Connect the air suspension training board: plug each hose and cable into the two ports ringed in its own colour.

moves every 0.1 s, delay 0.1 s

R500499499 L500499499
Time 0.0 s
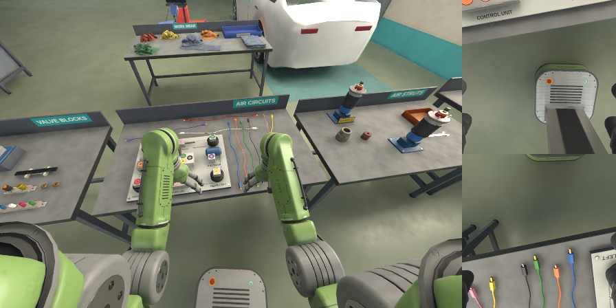C552 R532658329500600500400500504126t518426647i518574647m482574647r482426647e545617255 L451650324500600500600500496126t518574647i518426647m482426647r482574647e449615252

hold
Re500509503
Re499514504
R503499502501499499500t500503500i500498500m500498500r500502500 L497498502501500502500t500497500i500503500m500503500r500497500
R517493515506492491500t500508500i500492500m500492500r500508500 L482487515506503510500t500492500i500509500m500509500r500491500
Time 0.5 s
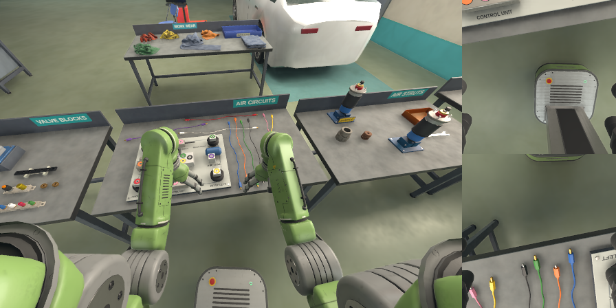C552 R532657329500600500400500504126t518426647i518574647m482574647r482426647e544619256 L451649324500600500600500496126t518574647i518426647m482426647r482574647e449614252

R533488528510484482500t500512500i500488500m500488500r500512500 L465476530511506518500t500488500i500512500m500512500r500488500
R542483535511480476500t500511500i500489500m500489500r500511500 L455469536513507524500t500489500i500511500m500511500r500489500
R545480537511479473500t500508500i500489500m500489500r500511500 L452466536512507527500t500492500i500511500m500511500r500489500
R545474536509478470500t500506500i500489500m500489500r500511500 L453461533512507528500t500494500i500511500m500511500r500489500
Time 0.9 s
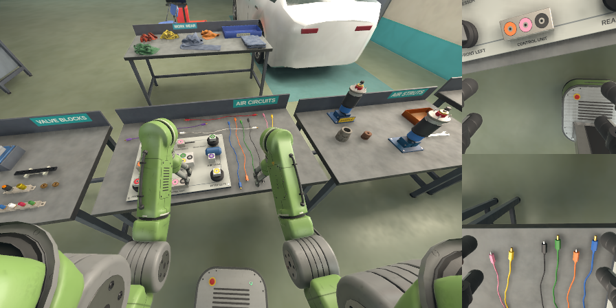C552 R544653339520597513403521487108t518438647i518562647m482562647r482438647e544619260 L438641335479597513597522491109t518562647i518438647m482438647r482562647e449614258

R544468535507478468500t500504500i500489500m500489500r500511500 L454455531511506529500t500495500i500511500m500511500r500489500
R542461533504478465500t500505500i500489500m500489500r500511500 L456449529510506531500t500495500i500511500m500511500r500489500
R540456533502478463500t500507500i500489500m500489500r500511500 L459442529510506533500t500493500i500511500m500511500r500489500
R534450532500479461500t500508500i500489500m500489500r500511500 L464436527510506533500t500492500i500511500m500511500r500489500
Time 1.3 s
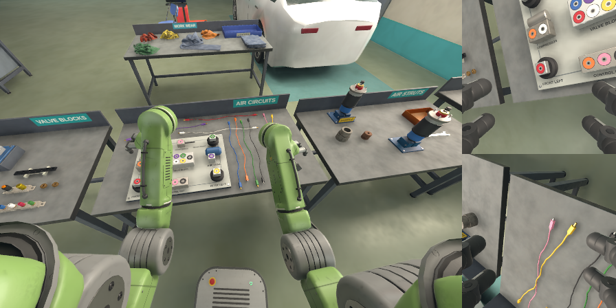C553 R564640354552579532430561463089t518445647i518550647m482550647r482450647e543619263 L418622349445578530579560489089t518555647i518450647m482450647r482550647e450614265

R529445530498480459500t500509500i500489500m500489500r500511500 L468432525509505534500t500491500i500512500m500512500r500488500
R523441528495482456500t500509500i500488500m500488500r500512500 L475427523508505535500t500491500i500512500m500512500r500488500
R516437526493483455500t500509500i500488500m500488500r500512500 L482423520507505536500t500491500i500512500m500512500r500488500
R507434525491485453500t500508500i500488500m500488500r500512500 L490419518506505537500t500492500i500512500m500512500r500488500
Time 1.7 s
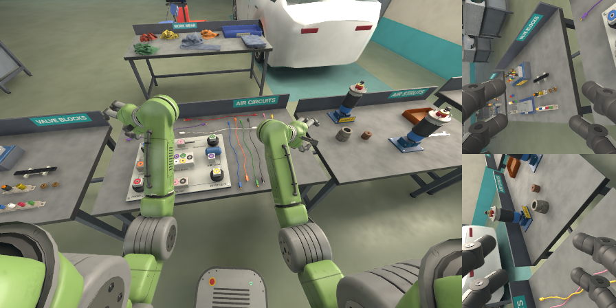C553 R577617367576543548486583447066t518455647i518537647m482537647r482463647e542618266 L403594360419541542542590493065t518545647i518464647m482464647r482536647e451613272

R500434523489487451500t500510500i500487500m500487500r500513500 L498419516505505537500t500489500i500512500m500512500r500488500
R490435521487490450500t500512499i500488499m500488499r500512499 L508420515504504538500t500488500i500512500m500512500r500488500
R482437520486492448500t500512499i500494499m500494499r500506499 L516420513503504539500t500488500i500506500m500506500r500494500
R472441520485494447500t500513500i500495500m500495500r500505500 L526424513501504539500t500487500i500505500m500505500r500495500
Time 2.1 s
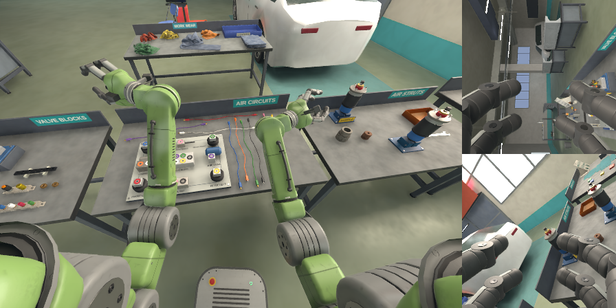C553 R578589378580498559548560437040t518467647i518523647m482523647r482477647e541617269 L401559368413494548492600498039t518532647i518477647m482477647r482523647e452611277

R465447519484496446500t500512500 L534429513500504539500t500495499i500508498m500508498r500492498
R457454519484499445500t500509497i500483494m500483494r500517494 L542436513499503540500t500481493i500529487m500529487r500471487
R451462519484501444500t500501500i500499500m500499500r500501500 L549442513498503540500t500496500i500501500m500501500r500499500
R445473519484503443500t500501500 L556452516496503540500t500489496i500511495m500511495r500489495
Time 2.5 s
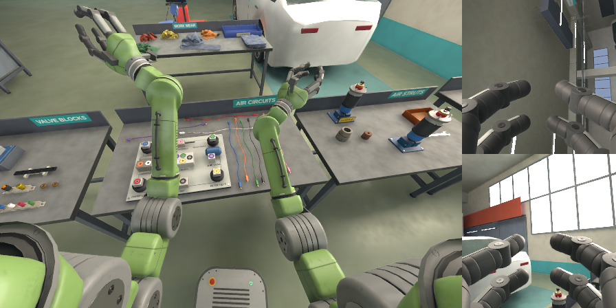C553 R563566387560458568573494432018t518482646i518516646m482516646r482484646e541615272 L415529374431450552441581500015t518520645i518489644m482489644r482511644e453609282

R442482519485505442500t500500502 L561461518495503540500t500505503i500485506m500489504r500511504
R440495520485506441500 L566474520493502540500r500509503
R440505520485507442500 L567484521492502540500e501495507
R442517520486508441500 L568497524490502540500e501495506
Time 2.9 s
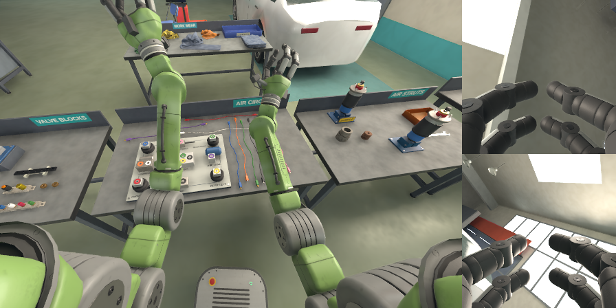C553 R539557396523441578536431437019t518482647i518517647m482517647r482483647e540614274 L440511382468425558407538498012t518516645i518488645m482488645r482512645e454607286

R447525519488508442500 L564507524489501538500
R459530515490506451500 L551515521489501532500m500499500
R471527511492504462500 L538517517491501525500
R478526509493504468500 L532518514492500521500
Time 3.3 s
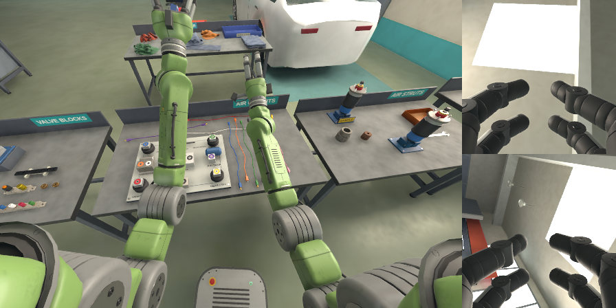C553 R517567404489452587466420451019t518482647i518517647m482517647r482483647e539615276 L467514392508427568401487497019t518518646i518483647m482483646r482517647e455608289

R479528509493504467500 L532521514492500522500
R477540509492504457500 L537533518489500528500
R477554510490504447500e499515507 L540548523485500533500e501497505
R485564510489504442500e498506505 L537560524483500536500
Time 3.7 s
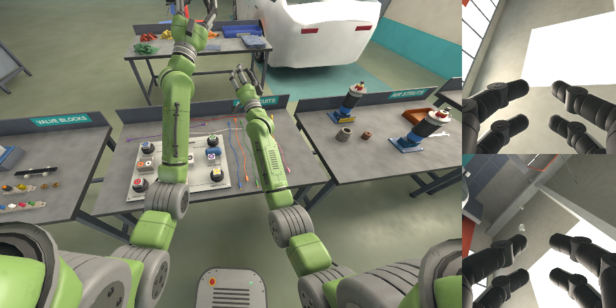C553 R508581409475471592427443462019t518482647i518517647m482517647r482482647e538624279 L481524399529443577411454500019t518518646i518483647m482483646r482517647e456611294

R495567507488503442500e498502505 L530567522481499536500
R506568503487502443500 L520573518480499535500
R514567499487501445500 L512575513480499534500
R523565495485499446500 L502580509479498534500
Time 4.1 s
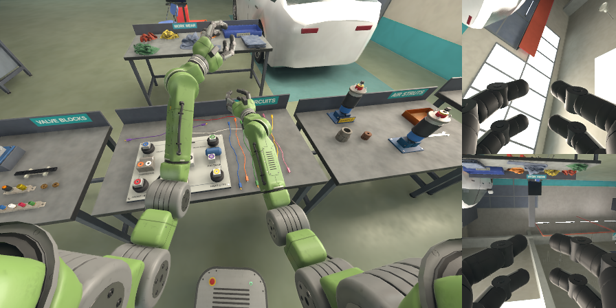C553 R504611413472511595405512471019t518482647i518518647m482517647r482482647e538626281 L495553409547484587444419515019t518518646i518483647m482483646r482517647e457610294

R530561492484498447500 L494580504479498533500
R537555488483498448500 L486579498478498532500
R541550483482498450500 L480576493478498532500
R546542479480498452500 L473572487478497531500
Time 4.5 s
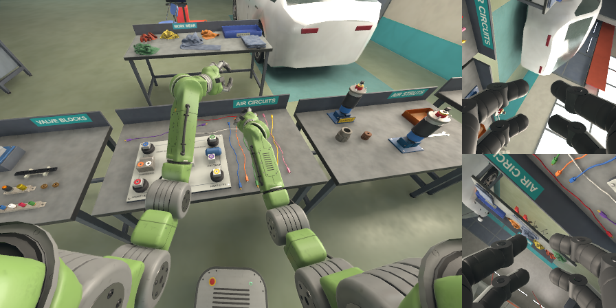C553 R517638410493547588439568459019t518482647i518518647m482518647r482482647e538626281 L493588412541531586485410540019t518518646i518483647m482483646r482517647e457609293

R548535476478497454500 L468568482478497530500
R549528473477497456500 L464563477477497529500
R549522471477498458500 L461556473477497529500
R549514468476499460500 L458550469478497528500
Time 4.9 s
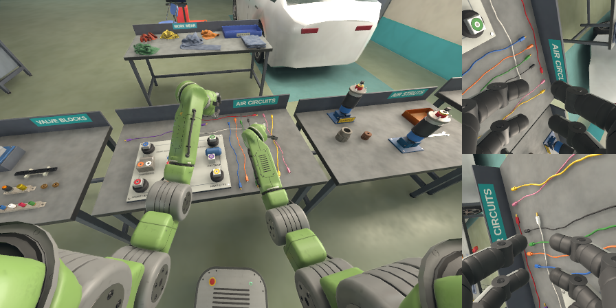C553 R537654400528565571492575435019t518482647i518518647m482518647r482482647e537626281 L479618405516569571520428566019t518518646i518483647m482483646r482517647e458610292

R546508467475499462500 L457545466478497527500
R543503466475500464500 L457539463478497526500
R539499465475501467500 L458533461478497525500
R536496463474502469500 L459533457477497524500
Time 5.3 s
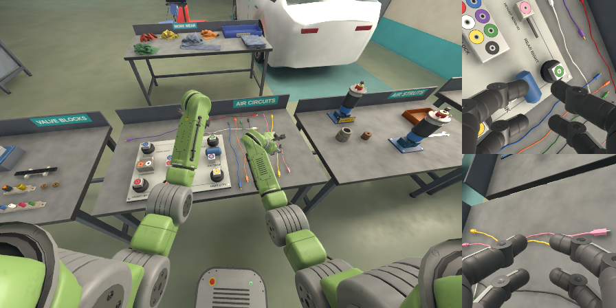C553 R558658386562561549528541413019t518482647i518518647m482518647r482482647e537626280 L460639391482587546539463585019t518518646i518483647m482483646r482517647e458611290

R530495466476502473500 L464530459479497521500
R517497479486502484500 L479518474487498513500
R506499492495501494500 L493506489
L500499498499500501500
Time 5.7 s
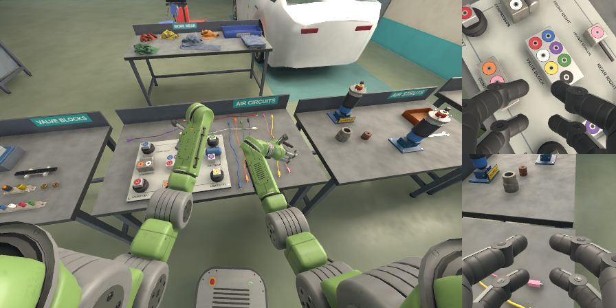C553 R571657373583548530534501406019t518482647i518518647m482518647r482482647e537627279 L445650376456587521541499591019t518518646i518483647m482483646r482517647e458613288

hold
L501500500500499500500
R499499498 L502502499500493499500
R498501496500501501500 L504504499499486498500
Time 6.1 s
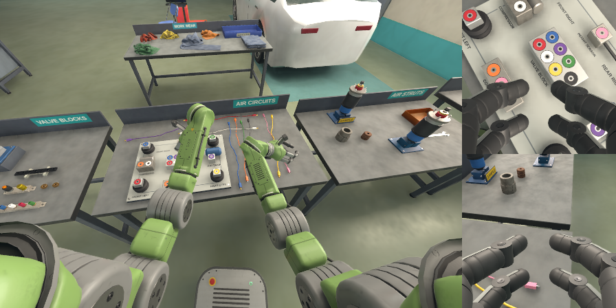C553 R571657373583547530534500406019t518482647i518518647m482518647r482482647e537627279 L445650375455587520541500591019t518518646i518483647m482483646r482517647e458613288

R494506491499504503500 L506508500499477497500
R491511486498507505500 L507511501499470496500
R487515481498509508500 L508511500500466495500
R485518477498510509500 L509511499501465495500
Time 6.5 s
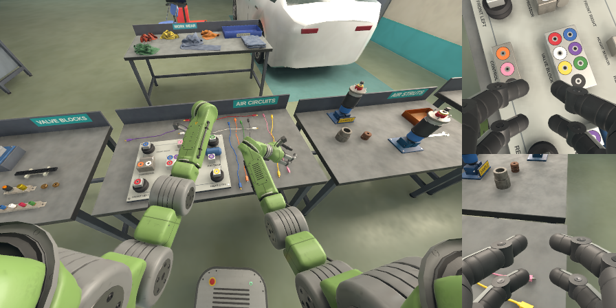C553 R568659370583551525529500404019t518482647i518518647m482518647r482482647e536626279 L447654376454589505512500599019t518518646i518483647m482483646r482517647e460606297

R483518474498511509500e498498501 L510510498502465495500e500483527
R483516472498512508500e496499501 L510510497502465495500
R483516471498513507500e497498502 L511510496503465495500e497493521
R482516472499513507500e496498500 L511509496503465495500
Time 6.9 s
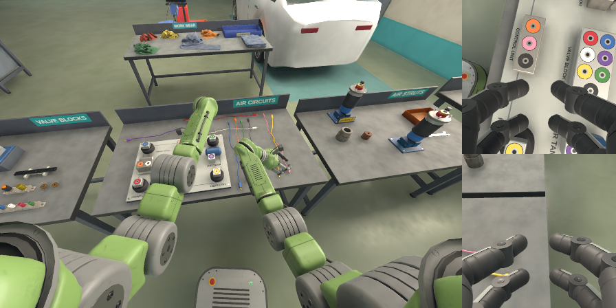C553 R562667359578561511514500401019t518482647i518518647m482518647r482482647e535626278 L451659375463592485462500592019t518518646i518483647m482483646r482517647e461597307

R482516471500513506500 L512510496503465496500
R482514471500513506500 L513509496504465497500
R482514470500513505500 L513510495504465497500
R483514469500514505500 L513509496505465497500
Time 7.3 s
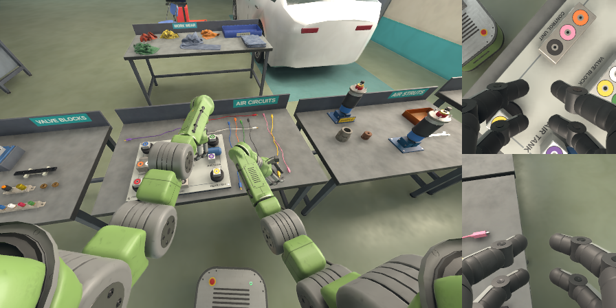C553 R554674348574568498496501400019t518482647i518518647m482518647r482482647e534625276 L457663373479594474422500562019t518518646i518483647m482483646r482517647e459592313

R483514468500514504500 L514509496505465498500
R482513469500514504500 L515509496505465499500
R481513469500514503500 L515508496505465499500
R481512469500514503500e496484499 L515509496505465500500e497536485
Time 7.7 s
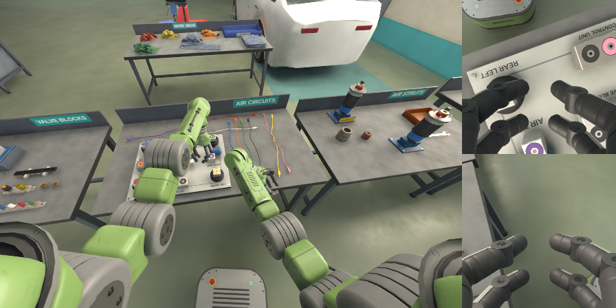C553 R546679335568572485478501403019t518482647i518518647m482518647r482482647e533624273 L463667372495597474401499516019t518518646i518483647m482483646r482517647e457590313

R482511468500514503500e496482498 L515508496504465501500e499542484
R482511468501514502500e498490500 L516509496504465501500e500527486
R481511468501514502500 L516508498505465501500
R482512467500514502500 L516510498504465502500
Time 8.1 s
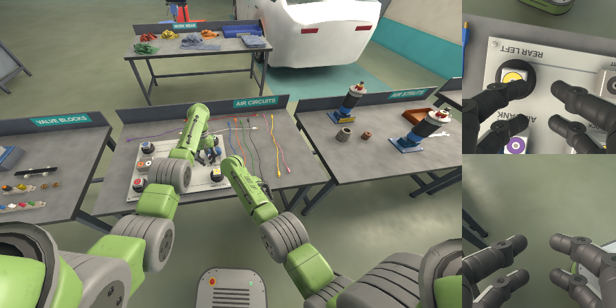C553 R538685322561574473459501409019t518482647i518518647m482518647r482482647e531619271 L470672372506598481406499466019t518518646i518483647m482483646r482517647e457603307

R482510468500514502500 L516509498503465503500
R482510468500514501500 L516507499503465503500
R481509469500515501500 L515507499503465503500
R481509468500515501500e500504492 L515508499503465504500
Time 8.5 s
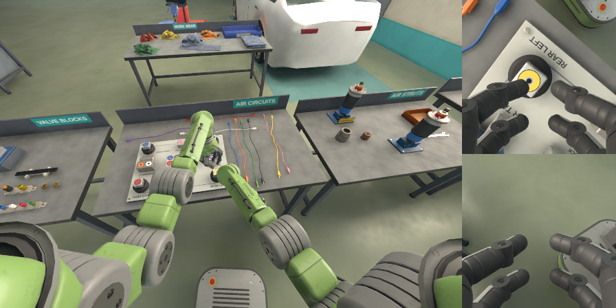C553 R530691309554576462442501419019t518482647i518518647m482518647r482482647e530617268 L476676372510599490435499424019t518518646i518483647m482483646r482517647e459607302

R481509469500514501500e502508490 L515508500502465504500
R482510468500514500500e501504491 L514507500502465504500e505502499
R482508469500514500500e501502492 L514506501501465504500
R482509468499514500500e502503491 L512509500500465505500e510503502
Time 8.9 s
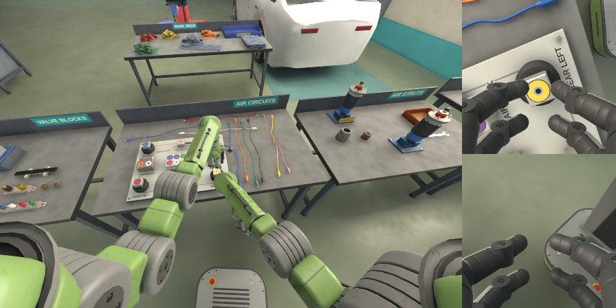C553 R521694296544576453426501432019t518482647i518518647m482518647r482482647e531618264 L482679373507600498481499402019t518518646i518483647m482483646r482517647e462608299

R482509468499514500500e502504490 L512508500500465505500e510503504
R482508469499514500500e503504489 L512506501500465504500
R481507469499514500500e504503489 L511506500499465504500e510496508
R481507469499514500500 L510506500499465504500e510496510
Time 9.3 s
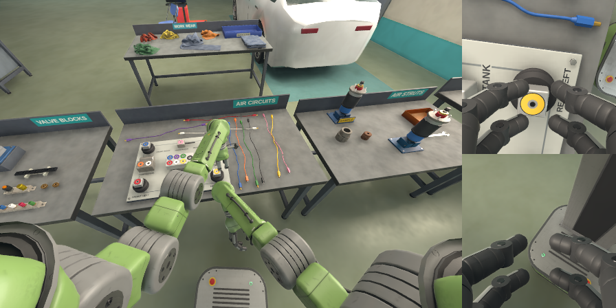C553 R513698283535575444415501448019t518482647i518518647m482518647r482482647e532619260 L487683373501600499531499405019t518518646i518483647m482483646r482517647e466608300

R483507471499513500500e502500495 L509506500499467504500e509500510
R485506475499512501500e501497497 L507505500499472503500e507499510
R490505481499509501500e501496498 L505504499498480501500e505498508
R494502488500505500500 L503502499499487500500e503496506
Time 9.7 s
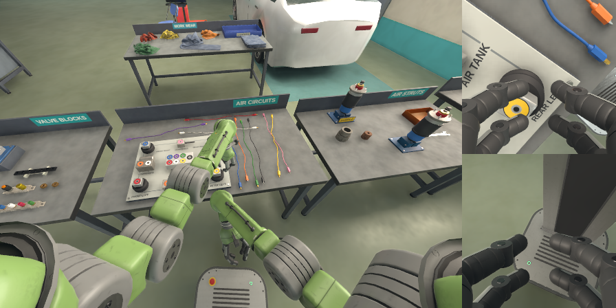C553 R505700271524575438406501465019t518482647i518518647m482518647r482482647e532617256 L491685374496600496571500429019t518518646i518483647m482483646r482517647e470606304

R497501494500502500500
Re504509496
hold
Re503506497
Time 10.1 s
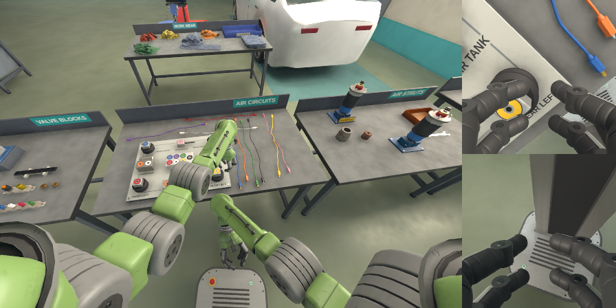C553 R503701268521575437405500469019t518482647i518518647m482518647r482482647e533617254 L492686374497600495578499438019t518518646i518483647m482483646r482517647e470606305

hold
hold
hold
hold
R500500498 L500498497
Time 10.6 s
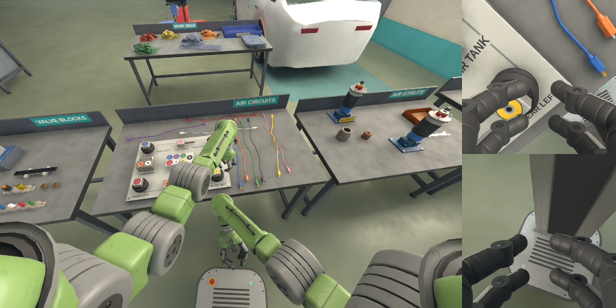C553 R503701268521575437405500469019t518482647i518518647m482518647r482482647e533619254 L492686374497600495578499438019t518518646i518483647m482483646r482517647e470606305

hold
hold
hold
hold
B503500500
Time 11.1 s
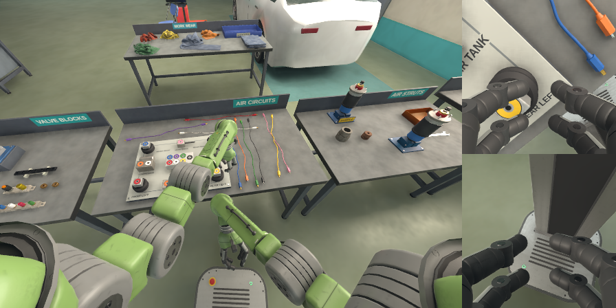C553 R503701268521575437405500469019t518482647i518518647m482518647r482482647e533619254 L492685373497600495578499438019t518518646i518483647m482483646r482517647e470606305

B509499501
B515498501
R501500501 B521497502
B526497502
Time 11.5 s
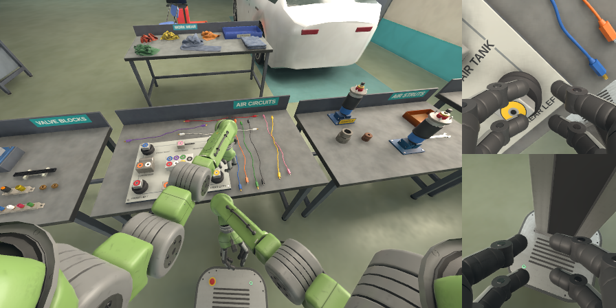C552 R503701269521575437405500469019t518482647i518518647m482518647r482482647e534619255 L492685374497600495578500438019t518518646i518483647m482483646r482517647e470606305

L500500501 B532496502
B537496502
B541495503
B545495504
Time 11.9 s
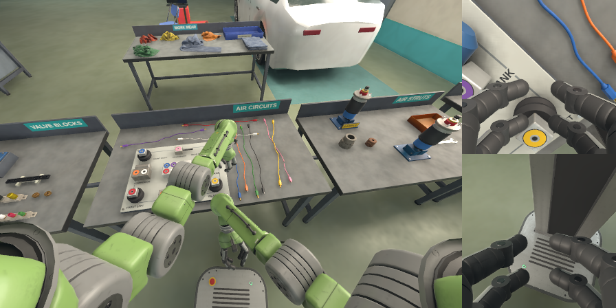C552 R503701268521575437405500469019t518482647i518518647m482518647r482482647e533619252 L492685374497600495578499438019t518518646i518483647m482483646r482517647e470606304

B549494504
B553494504
B555494504
B557494504
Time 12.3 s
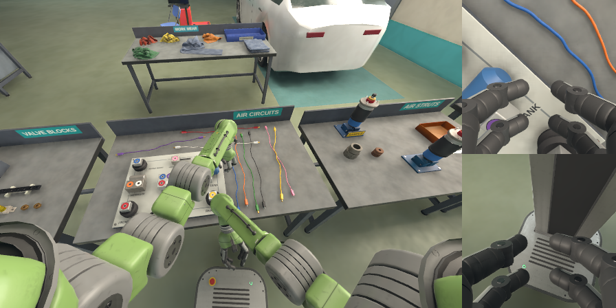C552 R503701268521575437405500469019t518482647i518518647m482518647r482482647e533619252 L492685374497600495578499438019t518518646i518483647m482483646r482517647e470606303

B558493504
B558493504
B558494504
B558494504
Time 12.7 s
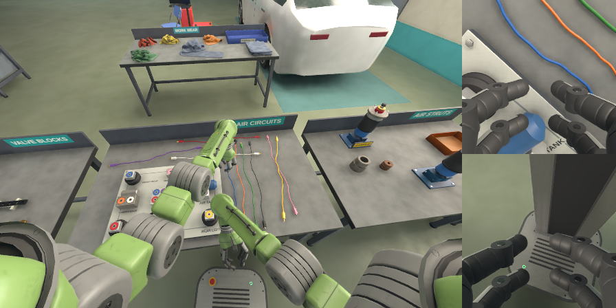C553 R503701268521575437405500469019t518482647i518518647m482518647r482482647e533619251 L492685373497600495578499438019t518518646i518483647m482483646r482517647e470606302

B557493504
B555493504
B553494504
B550495504
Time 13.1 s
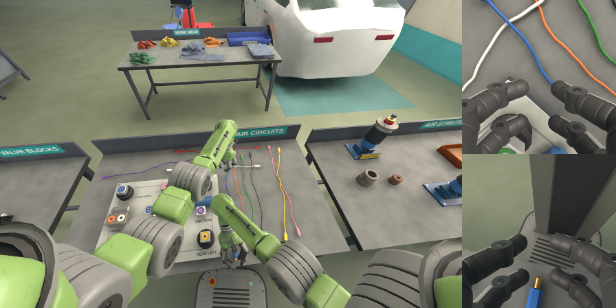C553 R503701267521575437405500469019t518482647i518518647m482518647r482482647e533619251 L492685373497600495578499438019t518518646i518483647m482483646r482517647e470606302

B547495504
B542495503
R499499498 B538495502
B533496502
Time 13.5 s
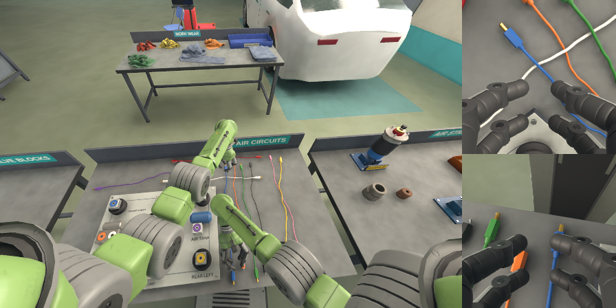C553 R503701267521574437405500469019t518482647i518518647m482518647r482482647e533618251 L492685373497600495578499438019t518518646i518483647m482483646r482517647e470606302

B528497502
B522497502
B516498501
B511499501
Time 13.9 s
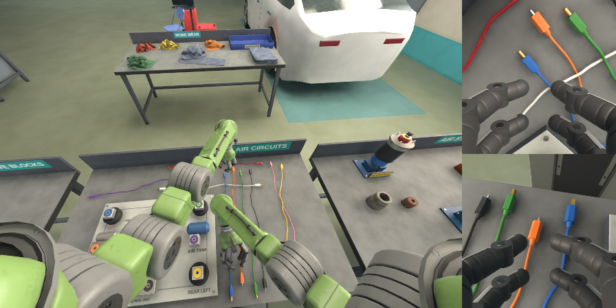C553 R503701267521574437405500469019t518482647i518518647m482518647r482482647e533618252 L492686373497600495578499438019t518518646i518483647m482483646r482517647e470606303

hold
hold
hold
R498497495497504499500 L499498499502497499500
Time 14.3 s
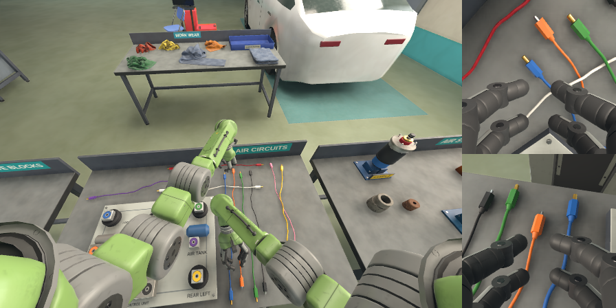C553 R503701267521575437405500469019t518482647i518518647m482518647r482482647e534618253 L492685373497600495578499438019t518518646i518483647m482483646r482517647e470606304

R496495491493510498500e500502504 L499498502505494497500
R493493486488517498500e503506504 L499497505508490495500
R492494480484521498500e505508503 L499496505510488494500
R492499478483521499500e505510504 L499496503510488494500
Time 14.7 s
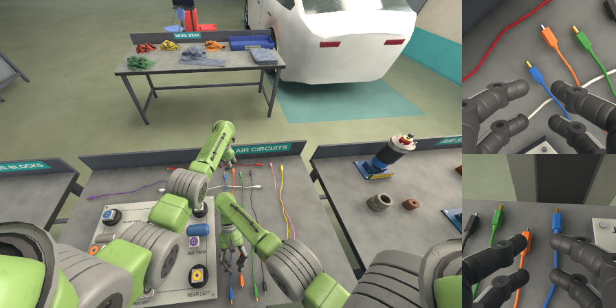C553 R501698263510566425401500486019t518482647i518518647m482518647r482482647e534619255 L492684375502600503584500446019t518518646i518483647m482483646r482517647e468609301

R494506478484519499500e506516502 L499497500508490495500e495509489
R496511485489513500500e504519501 L500497500505494498500e497500494
R499513492494507500500
R500509497 L500500499501500500500
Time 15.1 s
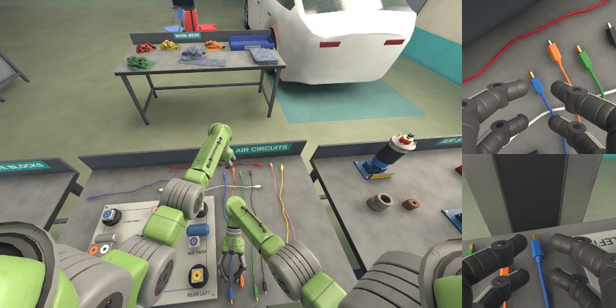C552 R498700256492550414400500509019t518482647i518518647m482518647r482482647e536624255 L492683377506599513590500457019t518518646i518483647m482483646r482517647e465612295

hold
hold
hold
R500501493
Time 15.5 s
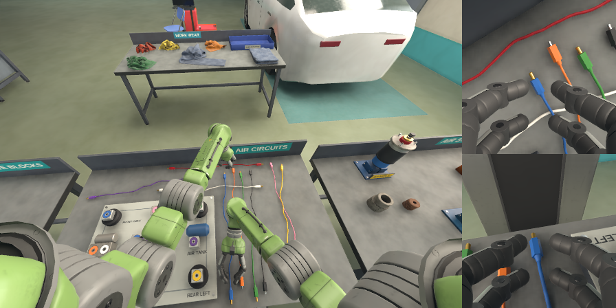C553 R498702255491549413401500511019t518482647i518518647m482518647r482482647e536626255 L491683376506599514590500456019t518518646i518483647m482483646r482517647e465612294

R500502487500501501500e501500497 Le500506501
R500502483
R500501483500501500500
R500501484500502500500
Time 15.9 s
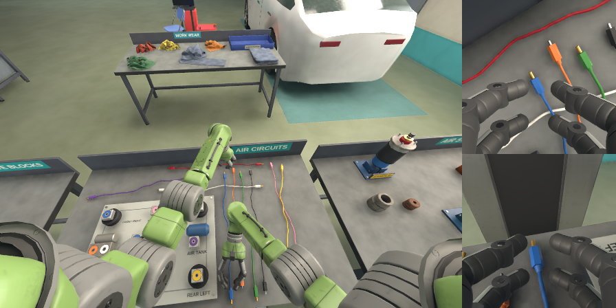C553 R498702250490549413401500511019t518482647i518518647m482518647r482482647e537626253 L491683376506599514590500456019t518518646i518483647m482483646r482517647e465613294

R500502484 L500499499
R500502484500501500500
R500503484500501500500
R500507486
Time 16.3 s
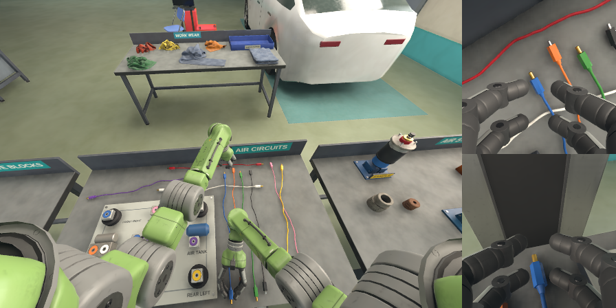C553 R498703244488549413401500513019t518482647i518518647m482518647r482482647e540626248 L491682376506599514590500456019t518518646i518483647m482483646r482517647e465613294

R501512488500501500500
R500512493
R500509498
R500504505
